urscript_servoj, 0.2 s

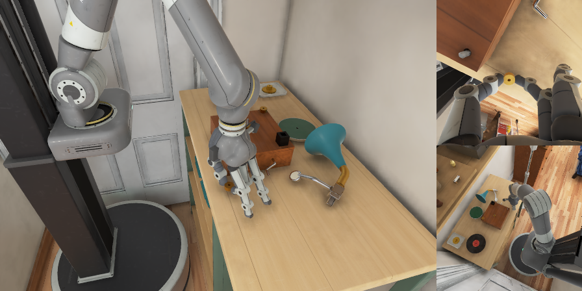R joints 9 22 -32 121 5 48 -6, 420 -268 32, 0 0 -100, 52 -85 0, 20, tips 0 -23 176, 30 102 174, 0 20 177, -30 95 176. Torso joints 697. Base. Camera 282 -742 550, 17 77 -62, 98 -21 1
servoj([0.1539, 0.3876, -0.5518, 2.1075, 0.0799, 0.8389, -0.1006])
rq_move(221)
set_thumb([0.000, -0.023, 0.176])
set_index([0.030, 0.102, 0.174])
set_middle([0.000, 0.020, 0.177])
set_ring([-0.030, 0.095, 0.176])
set_torso([0.697])
set_base([0.000, 0.000, 0.0000])

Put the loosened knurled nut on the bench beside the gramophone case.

servoj([0.1623, 0.4006, -0.5419, 2.1156, 0.1032, 0.8102, -0.1047])
rq_move(246)
set_thumb([0.000, -0.014, 0.172])
set_index([0.030, 0.108, 0.170])
set_middle([0.000, 0.008, 0.173])
set_base([0.000, 0.000, 0.0005])
